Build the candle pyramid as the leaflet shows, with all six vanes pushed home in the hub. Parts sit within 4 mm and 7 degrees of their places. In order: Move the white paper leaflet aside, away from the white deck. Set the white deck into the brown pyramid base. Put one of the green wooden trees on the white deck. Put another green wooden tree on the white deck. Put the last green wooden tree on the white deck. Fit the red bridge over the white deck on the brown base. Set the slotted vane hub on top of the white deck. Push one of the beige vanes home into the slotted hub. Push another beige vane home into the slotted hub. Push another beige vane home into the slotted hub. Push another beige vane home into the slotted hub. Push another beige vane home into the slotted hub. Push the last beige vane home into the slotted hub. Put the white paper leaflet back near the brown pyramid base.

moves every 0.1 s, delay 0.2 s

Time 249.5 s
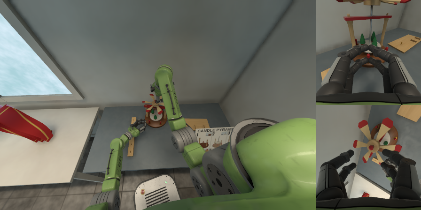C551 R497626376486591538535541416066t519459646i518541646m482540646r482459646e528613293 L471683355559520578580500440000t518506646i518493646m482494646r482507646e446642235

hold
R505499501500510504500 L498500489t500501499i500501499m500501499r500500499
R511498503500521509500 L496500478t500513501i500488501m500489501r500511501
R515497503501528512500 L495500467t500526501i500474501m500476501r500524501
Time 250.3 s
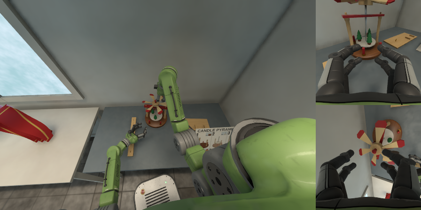C551 R503624378487589545490544411066t519459646i518541646m482540646r482459646e530614291 L468683342559521578580500440046t518532647i518470647m482472647r482528647e448642224

R517498505501531517500e506505494 Li500500499m500499500
R517497505501530517500e506505495 Li500501500
R517497504501530517500e506504494 Lt500499500
R517496503502530518500e506502493 Lm500501500
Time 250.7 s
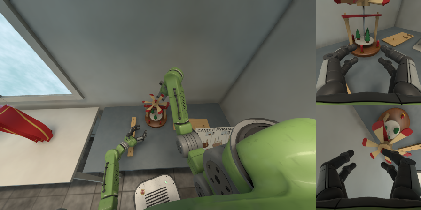C551 R510623381489585552443537427066t519459646i518541646m482540646r482459646e533615289 L468682339559520578580500440055t518535646i518465646m482465647r482534647e449642220

R517497503502530519500e506503494
R517497503501529520500e506503496 Li500501500r500499500
R517497504501529520500 L500500499
R517496505501529520500
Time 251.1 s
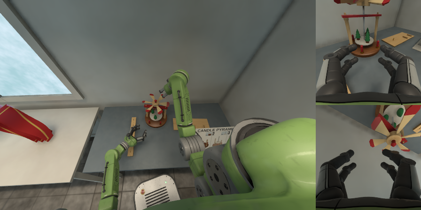C551 R517622383490581558410518460066t519459646i518541646m482540646r482459646e535617286 L468682339559520578580500440054t518535646i518465647m482466647r482535647e449642220

R517497505501528521500
R517497504501527521500
R517496503501527522500
R517496503500527522500
